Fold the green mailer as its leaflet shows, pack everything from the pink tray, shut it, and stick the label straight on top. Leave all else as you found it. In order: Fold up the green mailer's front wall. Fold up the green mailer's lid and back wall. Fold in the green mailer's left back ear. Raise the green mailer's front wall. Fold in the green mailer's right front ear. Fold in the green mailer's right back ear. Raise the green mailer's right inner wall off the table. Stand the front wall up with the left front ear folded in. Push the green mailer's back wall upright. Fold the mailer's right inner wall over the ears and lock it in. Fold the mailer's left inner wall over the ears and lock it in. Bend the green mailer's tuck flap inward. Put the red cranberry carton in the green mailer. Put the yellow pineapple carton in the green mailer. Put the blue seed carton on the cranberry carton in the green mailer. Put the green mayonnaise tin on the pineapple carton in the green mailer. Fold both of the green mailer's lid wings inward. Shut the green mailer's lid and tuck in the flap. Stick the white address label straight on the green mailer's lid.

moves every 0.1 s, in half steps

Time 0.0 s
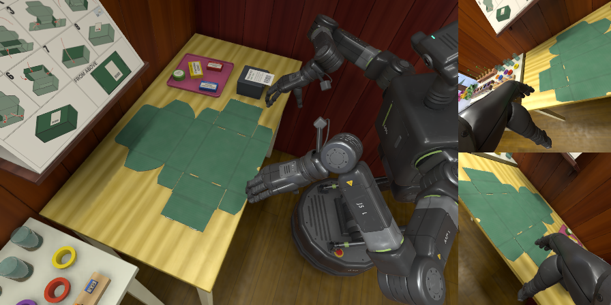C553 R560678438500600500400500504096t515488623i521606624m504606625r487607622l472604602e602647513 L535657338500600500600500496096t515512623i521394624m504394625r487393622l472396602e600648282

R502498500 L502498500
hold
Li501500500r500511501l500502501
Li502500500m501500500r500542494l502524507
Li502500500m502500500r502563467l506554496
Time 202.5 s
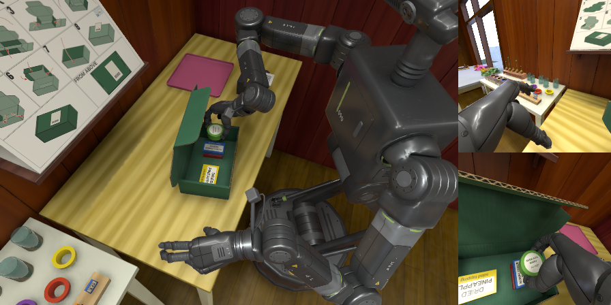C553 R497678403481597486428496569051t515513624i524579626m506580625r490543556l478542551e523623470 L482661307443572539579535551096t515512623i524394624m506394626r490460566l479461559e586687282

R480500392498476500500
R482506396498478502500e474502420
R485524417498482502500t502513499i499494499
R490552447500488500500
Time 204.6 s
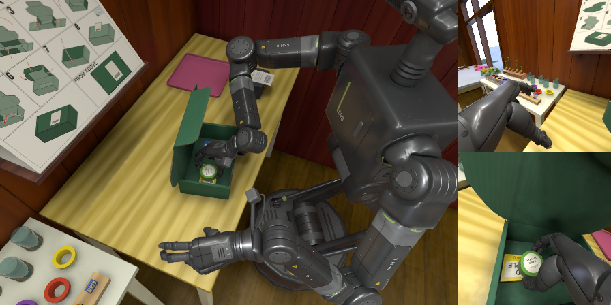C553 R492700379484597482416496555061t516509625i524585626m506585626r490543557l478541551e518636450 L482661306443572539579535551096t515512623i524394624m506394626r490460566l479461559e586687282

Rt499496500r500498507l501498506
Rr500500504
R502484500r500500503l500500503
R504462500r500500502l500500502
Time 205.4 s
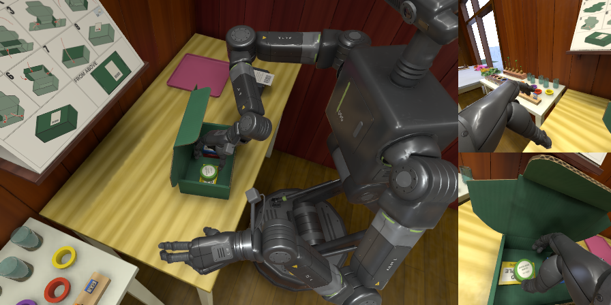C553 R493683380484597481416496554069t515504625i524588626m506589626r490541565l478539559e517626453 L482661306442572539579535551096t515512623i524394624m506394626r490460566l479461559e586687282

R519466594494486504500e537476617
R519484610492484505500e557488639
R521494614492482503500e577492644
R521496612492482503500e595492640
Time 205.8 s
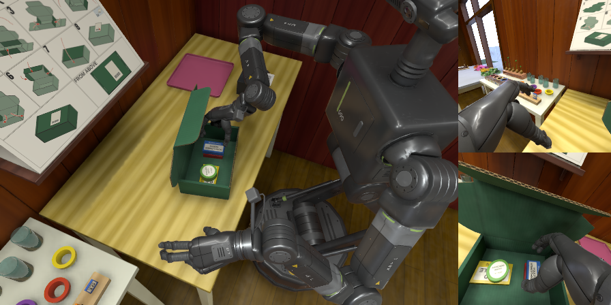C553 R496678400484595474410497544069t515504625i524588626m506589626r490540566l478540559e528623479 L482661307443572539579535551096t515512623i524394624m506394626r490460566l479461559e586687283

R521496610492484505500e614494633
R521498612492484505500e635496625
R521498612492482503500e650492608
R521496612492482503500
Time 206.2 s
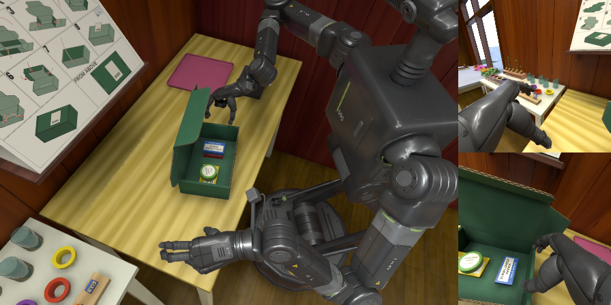C553 R500678423484593467406496533069t515504625i524588626m506589626r490540566l478540559e555621505 L482661307443572539579535551096t515512623i524394624m506394626r490460566l479461559e586687282

R518494576492480505500
R515496515489476507500
R506496450487476507500
R499498412490480505500
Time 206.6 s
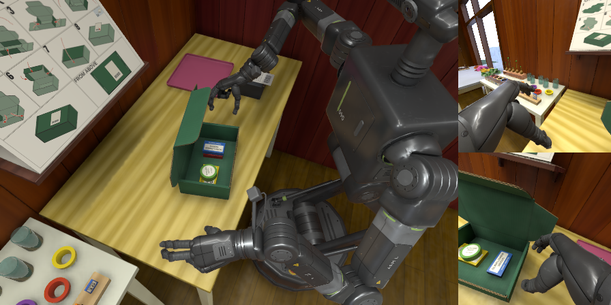C553 R504677428486589458402493518069t515504625i524588626m506589626r490540566l478540559e571621513 L482660307442572539578535551096t515512623i524394624m506394626r490460566l479461559e586687282

R497496391492482503500
R497496387492482503500e403510452
R499496412494486504500e425506460
R499496456
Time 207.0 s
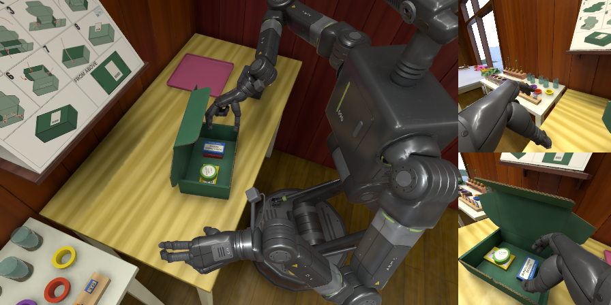C553 R503677408490587452401492507069t515504625i524588626m506589626r490540566l478540559e553623504 L482661307442572539579535551096t515512623i524394624m506394626r490460566l479461559e586687282

R501496490
hold
hold
hold
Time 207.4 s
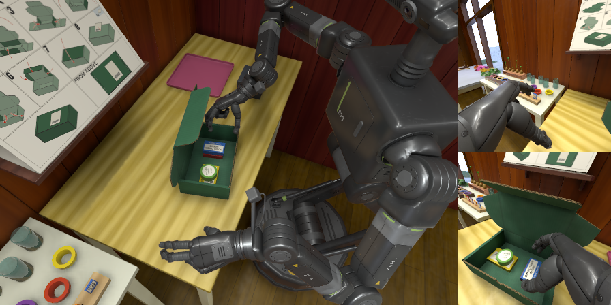C553 R503676406490587451401491506069t515504625i524588626m506589626r490540566l478540559e552623503 L482661307442572539579535551096t515512623i524394624m506394626r490460566l479461559e586687283

hold
R498500498
hold
R500500500
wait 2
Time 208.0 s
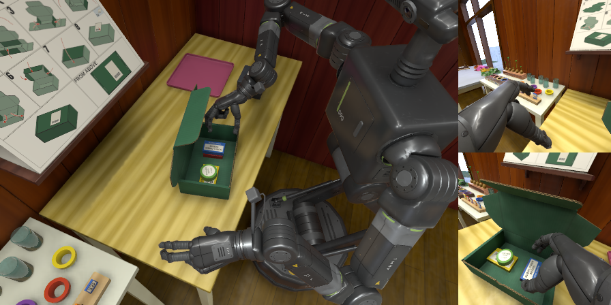C553 R503677405490587451401491506069t515504625i524588626m506589626r490540566l478540559e552623503 L482661307442572539579535551096t515512623i524394624m506394626r490460566l479461559e586687282

B499500499
B494504490
B485511474
B475518455
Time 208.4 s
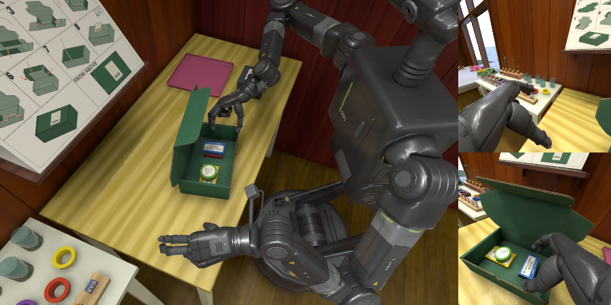C553 R507677409488587451401492511069t515504625i524588626m506589626r490540566l478540559e559623503 L481661311445572541581535547096t515512623i524394624m506394626r490460566l479461559e586687282

R511492493500500502500 B467524442
R508494495 B462528435
B463528436
B467524442
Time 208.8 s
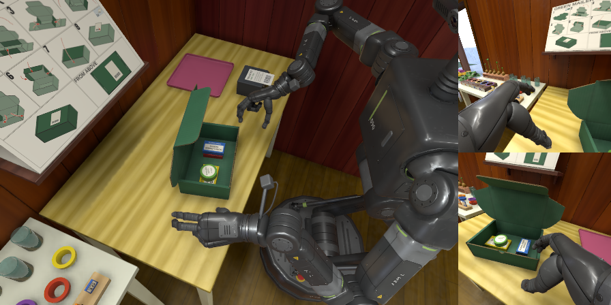C553 R532676415478586454405491528069t515504625i524588626m506589626r490540566l478540559e596624500 L488660323453572551588536532096t515512623i524394624m506394626r490460566l479461559e584687277

B475518454
B484511472
hold
hold
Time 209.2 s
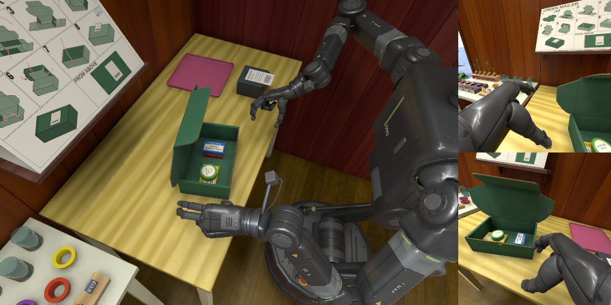C553 R540676416475586456407491535069t515504625i524588626m506589626r490540566l478540559e615624496 L490660328456572554590535526096t515512623i524394624m506394626r490460566l479461559e582687275

hold
hold
hold
hold
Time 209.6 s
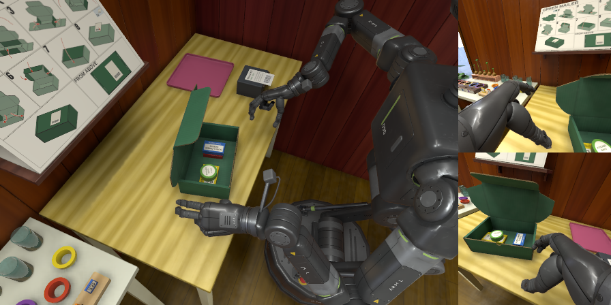C553 R539677417475586456407491535069t515504625i524588626m506589626r490540566l478540559e615624496 L490661329456572554590535526096t515512623i524394624m506394626r490460566l479461559e582687275

hold
hold
hold
hold
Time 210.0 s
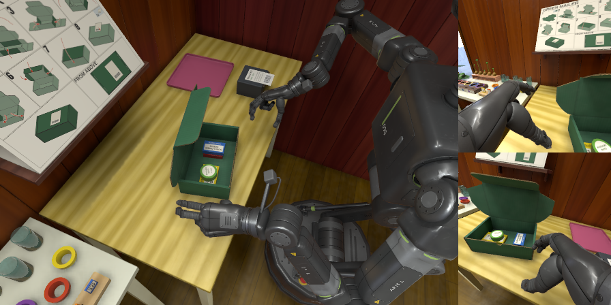C553 R539676417475586456407491535069t515504625i524588626m506589626r490540566l478540559e615624496 L490661329456572554590535526096t515512623i524394624m506394626r490460566l479461559e582687275

Re506524498
Re512538499
Re514544499
Re512542497
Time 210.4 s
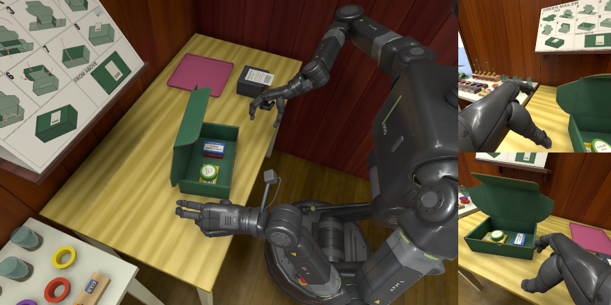C553 R539677417476586456407491535069t515504625i524588626m506589626r490540566l478540559e617630496 L490661329456572554590535526096t515512623i524394624m506394626r490460566l479461559e582687275

Re514544497
Re513544493
Re513542493
Re511542491
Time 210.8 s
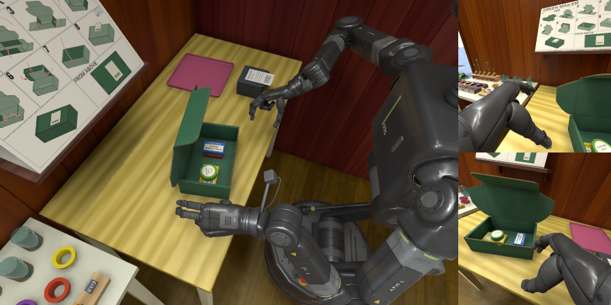C553 R539676417476586456407491535069t515504625i524588626m506589626r490540566l478540559e619639495 L490660329456572554590535526096t515512623i524394624m506394626r490460566l479461559e582687275

Re511544489
Re511548487
Re511550485
Re512552481
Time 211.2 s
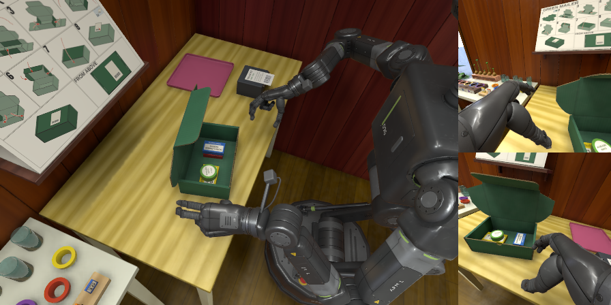C553 R539676417476586456407491535069t515504625i524588626m506589626r490540566l478540559e622648492 L490661329456572554590535526096t515512623i524394624m506394626r490460566l479461559e582687275

Re512554477
Re512554475
hold
hold
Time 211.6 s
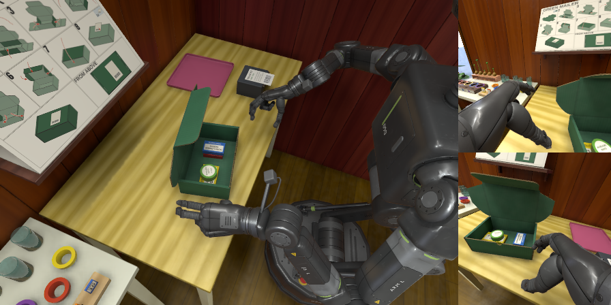C553 R539676417476586456407491535069t515504625i524588626m506589626r490540566l478540559e624658488 L490661329456572554590535526096t515512623i524394624m506394626r490460566l479461559e582687275

hold
hold
Re503520490
Re508544477
Re509560465
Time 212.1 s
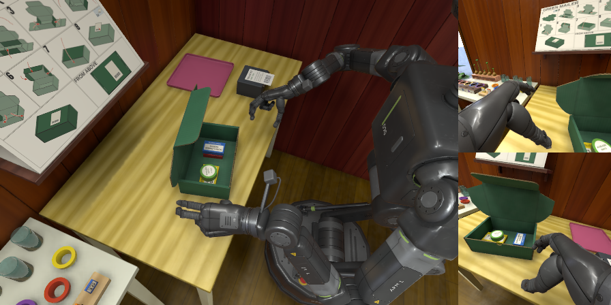C553 R539676417476586456407491535069t515504625i524588626m506589626r490540566l478540559e625662486 L490661329456572554590535526096t515512623i524394624m506394626r490460566l479461559e582687275

Re509562457
Re508564450
Re506562446
Re504554450
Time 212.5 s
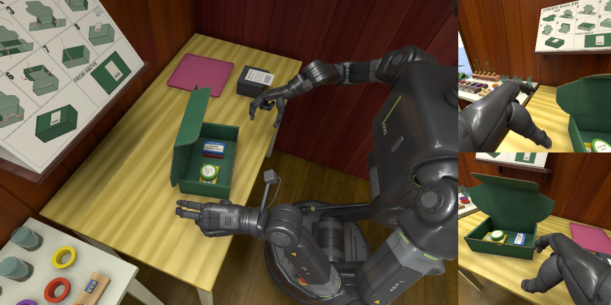C553 R539676417476586456407491535069t515504625i524588626m506589626r490540566l478540559e626674477 L490661329456572554590535526096t515512623i524394624m506394626r490460566l479461559e582687275

hold
hold
hold
R464488523490502503500t500504500i500496500m500495500 L479498510513502493500t500495501i500508501m500505500
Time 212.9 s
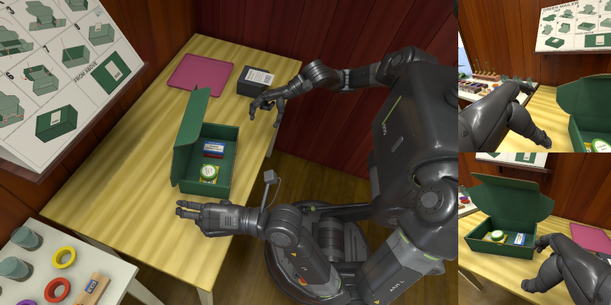C553 R539676417476586456407491535069t515504625i524588626m506589626r490540566l478540559e627678473 L490661329456572554590535526096t515512623i524394624m506394626r490460566l479461559e582687275

R428478545482504505500t500509500i500490500m500489500 L458498519525504486500t500490501i500514501m500511499
R409474555475506506500t500511500i500489500m500488500 L446500526529504482500t500489501i500514501m500511500
R409476555475506506500t500510500i500490500m500495500 L446502526529504482500t500487500i500512500m500512500
R411476555475506508500t500503500m500495500 L448500526529504484500t500488500i500511500m500512500
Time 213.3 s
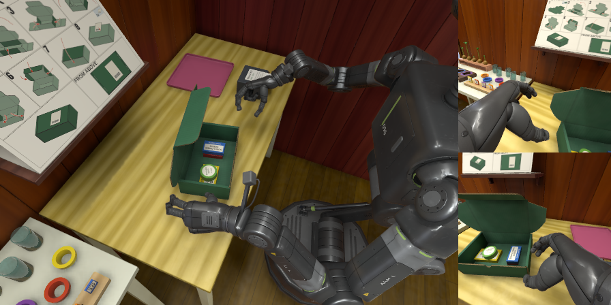C553 R525672425472579446408493538049t515514625i524578626m506578626r490540566l478540559e621676473 L482661333465566566593522528079t515501624i524410626m506405625r490460566l479461559e575686281

R412474553477506508500t500502500 L450498522531504484500t500488500i500511500m500512500
R412474553477506508500t500499500m500499500 L452500524531504482500t500488500i500511500m500512500
R414474553477506508500t500505499i500497499m500498499 L454500522527502484500t500489500i500505500m500511500
R414474553475506508500t500502500i499500500m500499500 L471498514517502491500t500497500i500504500m500505500
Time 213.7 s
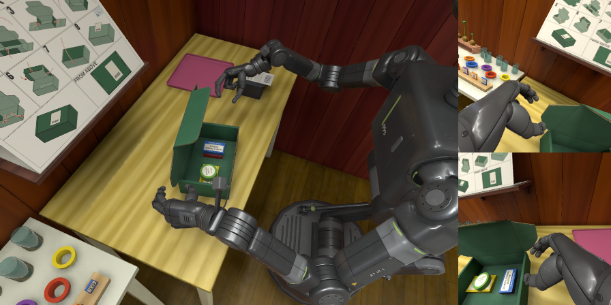C553 R504667437465566433410496543041t515517625i524573625m506575625r490540566l478540559e611675471 L470660339475552582596502528046t515484624i524424626m506423625r490460566l479461559e567683288

R414474553475506508500t500503500i500499500m500498500 Lt500498500m500503500
R414474553477506506500t500501500i500501500m500501500 L502498498502500500500i500502500
R420476548479506506500i500501500m500501500 Lt501492499i500505499m500505499r500500498l500499499
R447482530486504505500 Lt500499500i500501500m500501500r501500500l500499500
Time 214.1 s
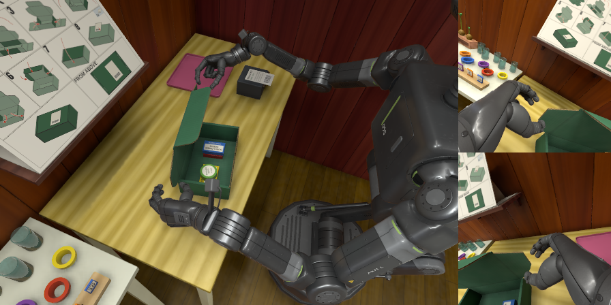C553 R485661447460552424411500546038t515520624i524573625m506574625r490540566l478540559e598670468 L469660340476549584596500527039t515481624i523428625m506426625r490460566l479461559e566683289

Lt500499500i500499500r500500501
Lt500502500r500500501
L504496500
Li500499500
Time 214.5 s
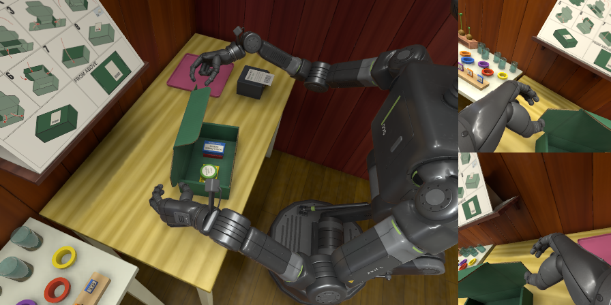C553 R483660449459550423412500547039t515520624i523574625m506574625r490540566l478540559e596669467 L469660340476549584596500527039t515480624i524427625m506426625r490460566l479461559e566683289

hold
hold
L500498500
hold
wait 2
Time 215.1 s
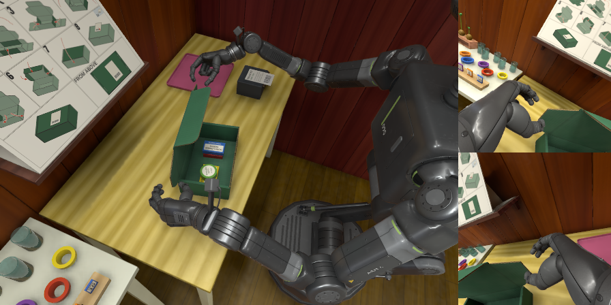C553 R483660449459550424412500547039t515520624i523574625m506574625r490540566l478540559e596669467 L469660340476550584596500527039t515480624i524426625m506426625r490460566l479461559e566683289

R496500478t500505500i500495500m500495500 L500500522t500495500i500505500m500505500
R487502457 L499502544
R484502445500502500500i500495500m500495500 L496504556i500505500m500505500
R486500449t500504500i500495500m500495500 L496502550t500497500i500505500m500505500
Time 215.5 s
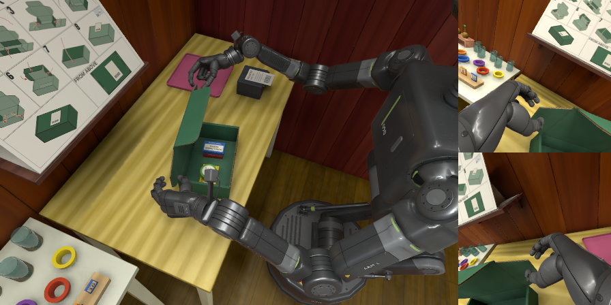C553 R481661442459550424412500548029t515525624i523569625m506569625r490540566l478540559e594670464 L468661347476550584596500527030t515476624i524431625m506431625r490460566l479461559e565683294

R493500465t500504500i500495500m500495500 L499500532t500497500i500505500m500505500
Rt500504500i500495500m500495500 Lt500497500i500505500m500505500
Rt500504500i500495500m500495500 L502498500t500497500i500505500m500505500
Rt500504500i500495500m500495500 Lt500497500i500505500m500505500
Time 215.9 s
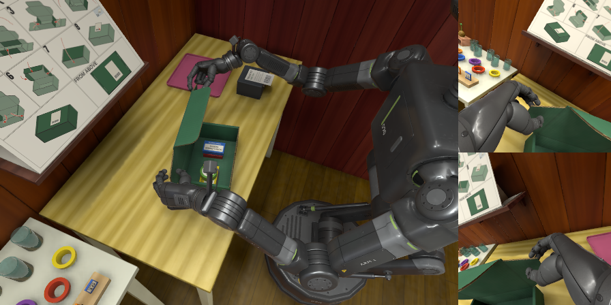C553 R479661438458550424412500548018t515529624i524563625m506563625r490540566l478540559e593671462 L468661352476549584596500527020t515473624i524437626m506438625r490460566l479461559e564683296

Rt500504500i500495500m500495500 L502498500t500496500i500506500m500505500
Rt500504500i500495500m500495500 Lt500496500i500506500m500505500
Rt500504500i500495500m500495500 Lt499496500i500506500m500505500
Rt499505500i500494500m500494500 Lt499496500i500506500m500505500
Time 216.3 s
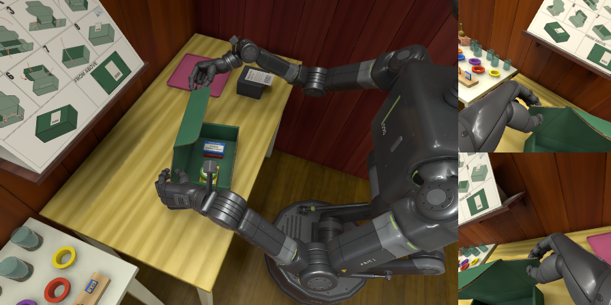C553 R479661438458550424412500548008t516533624i524557626m506557626r490540566l478540559e593671462 L468661352476550584596500527010t516469624i524444626m506443626r490460566l479461559e564683296

Rt499505500i500494500m500494500 Lt500496501i500505500m500505500
Rt500503500 Lt500496500m500502499
Rt501511496i499495497m499495496r500500499l501500499 Lt500495500i500502499m500500499
R502498496500502500500t503522490i497491495m499490493r500500497l501500498 L504498500500498500500t501493498i499505498m500504498
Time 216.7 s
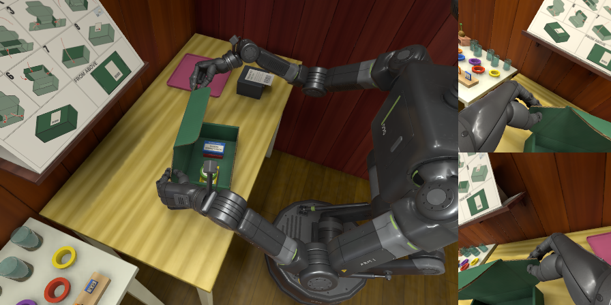C553 R479661438458550424412500548000t515537625i524550625m506553626r490540565l479540559e593671462 L468661352476549584596500527002t515464625i524449626m506446626r490460566l479461559e564683296

R509498491500512500500t504530485i497488493m499486491l501500497 L511498507500490500500t502483493i497509496m499511495r500500497l500500498
R519498485500524502500i497488494r500500497 L523500514500480500500t503473488i496515494m499516492
R526498480500530502500t505527487i496487494m500485491r500500497l500500498 L535500519500470500500t504471486i495516493m498516491r500500497l501500497e532526529
R528500472498532502500i495488495l500500498 L542500521502464500500i494515493r500500497e534526525
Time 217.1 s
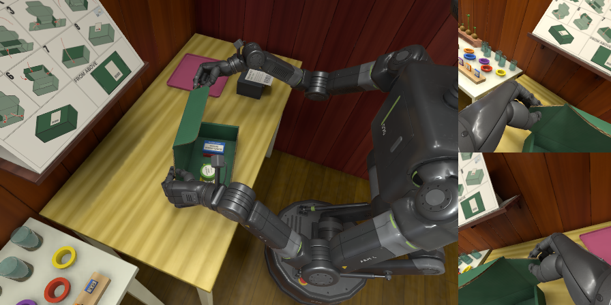C553 R482661437448550431420499560000t514540623i523550624m503553625r491540562l479540556e597676460 L471662353465550579592500540000t515462624i527452625m505449625r490460563l479460557e568687300

R529502466498534502500i496487494r500500497l500500498 L546502528504462502500m500514492r500500497l501499498e534522521
R531502460498534502500 L548502532504462504500m498513493r500500497l501499498e528518522
R533502458498536502500t504526488i499485493m497487494r499501497l500501498 L549506534502462504500i493517492m498511494r500500497l500500498e524514524
R532506456498536502500 L549508538502462502500l500500498e516510527
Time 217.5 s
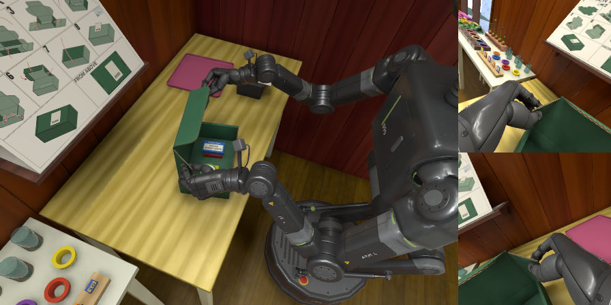C553 R488662432431548446437499578000t514539623i518551625m507551623r490540559l479540553e601685449 L479662357443547567577501564000t516463624i525450626m504451624r490460560l479460554e574691304

R530508454498536502500e509532435 L545512544504462502500r500499497l500500498e507504533
R528510452498536504500t505529486m499490495r500501499l500501498e508524446 L540514551504464504500e497500536
R522510448498534504500e502518450 L531514559502472504500t503471486l500499498e487494537
R517512441498530504500t504529486i502484492r500501499e494510451 L521514560502482502500r499499499e483490535
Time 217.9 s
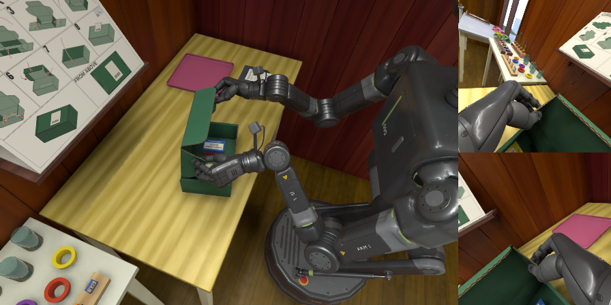C553 R493662425418545466461497592000t514539624i517553625m503552624r490541557l478541551e602690438 L486663363425543550556503583000t515462624i523447626m502450624r490459557l479459552e574691310

R507512436498522504500e487502463 L510512547502494498500e486492525
R499510436496514502500t503528486i500482492m503487492r500502499e482496475
R494502445e483494487 Lt502472487i496522491m503513493r500498499
R493500459498492502500e492496495
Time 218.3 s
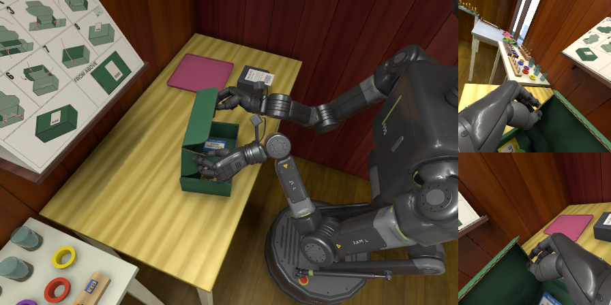C553 R495664419412544482478497598002t521541623i521561627m502555625r490543556l478542551e600690432 L486663366420542544549503587000t518461624i524445627m504448625r490458556l478459551e573690313

L504506524
hold
R498506476 L506504527502512498500
R514516481496486504500e522506526 L522514530502512502500e507504487
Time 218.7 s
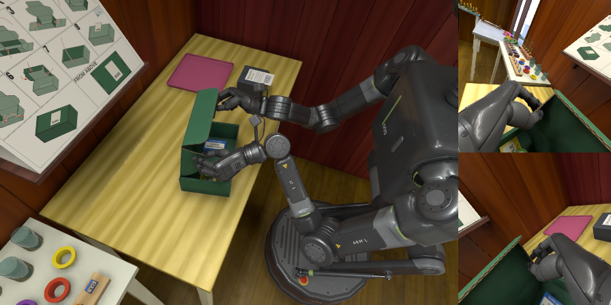C553 R495664418411543483479496598002t520541623i519561627m502556625r490543556l478542551e600690432 L486664366420543543549503587001t520462624i526445627m509447626r490457556l478459551e573690314

R531530486497486508500e544510548 L541528535503512508500e520514477
R539544485497486512500e561516545 L550542532503514510500
R540554481497486512500 L548552524503514508500
R536562479497486510500e576526506 L541560515501514508500
